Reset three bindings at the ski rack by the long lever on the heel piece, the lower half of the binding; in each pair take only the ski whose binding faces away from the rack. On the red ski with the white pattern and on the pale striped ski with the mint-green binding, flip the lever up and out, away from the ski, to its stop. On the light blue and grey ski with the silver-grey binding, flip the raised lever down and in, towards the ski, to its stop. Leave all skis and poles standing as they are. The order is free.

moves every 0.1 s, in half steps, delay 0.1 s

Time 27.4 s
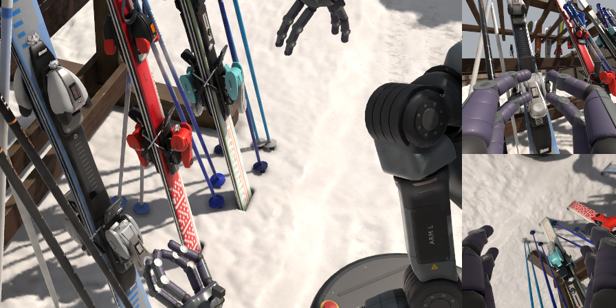C540 R569720634500600500412500452151t522413676i522587676m478587676r478413676e676667623 L484782496434460563563515576025t522522676i522478676m478478676r478522676e614744450

Le488490466
hold
L502500499
hold
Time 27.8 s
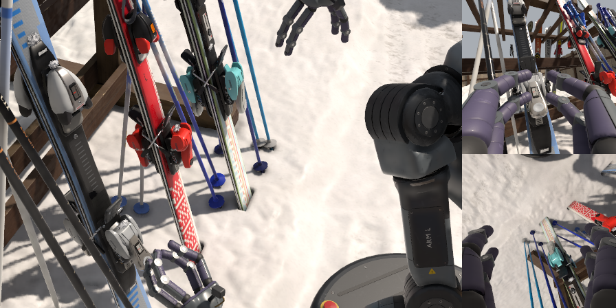C540 R569720634500600500412500452151t522413676i522587676m478587676r478413676e676667622 L484782496434460563563515576024t522522676i522478676m478478676r478522676e612742445

hold
hold
L495480491498506501500t500507500i500493500m500493500r500507500e501496489
L490458482495514497500t500515500i500485500m500485500r500515500e506490479
R499500498 L490434480492522494500t500522500i500477500m500477500r500522500e513482473
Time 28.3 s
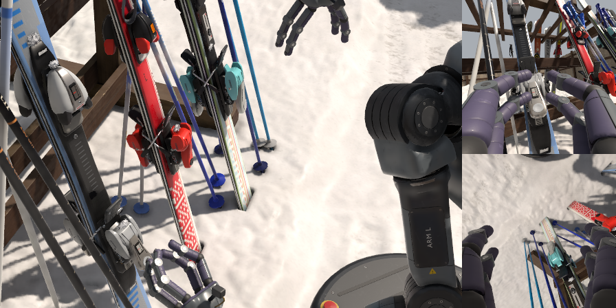C540 R569720634500600500412500452151t522413676i522587676m478587676r478413676e676667622 L484781496435460564564515575027t522523676i522477676m478477676r478523676e612742444

L494418487489528491500t500520500i500479500m500479500r500521500e514478471
L499414504488532487500e513476469
L507420523487530483500e509470455
L516434547487528479500e506462446
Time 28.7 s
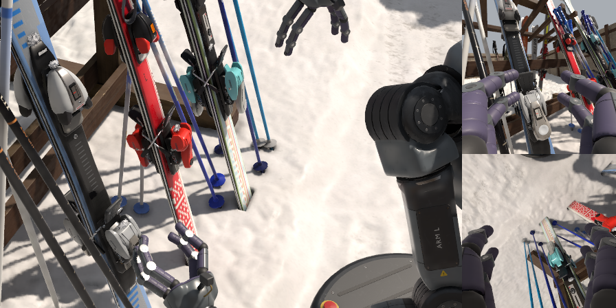C540 R569720634500600500412500452151t522413676i522587676m478587676r478413676e676667622 L483765494447470579579515559074t522547676i522454676m478454676r478546676e615737437

L525448570489524476500e509468462
L533466586490518474500i500499500e512474471
L535482596491510471500e508470466
L537498600494502468500
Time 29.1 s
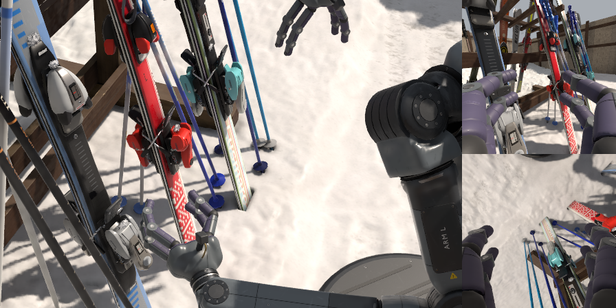C540 R569720634500600500412500452151t522413676i522587676m478587676r478413676e676667622 L488754509458486590590505543077t522548676i522452676m478452676r478549676e617730428

L535510600494494468500
L532520597495486470500e483466457
L530528591493480471500e461464447
L524532572494478473500e444466446
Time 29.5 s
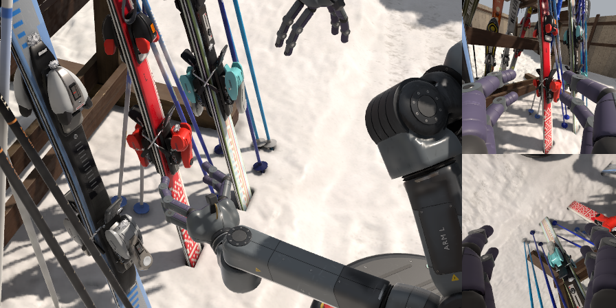C540 R569720634500600500412500452151t522413676i522587676m478587676r478413676e676667622 L496756530453499588587486546078t522549676i522451676m478452676r478549676e616724421

L517528555495478478500
L515530548494476481500
L515532542492472480500e381478461
L512538534489470478500e399496485
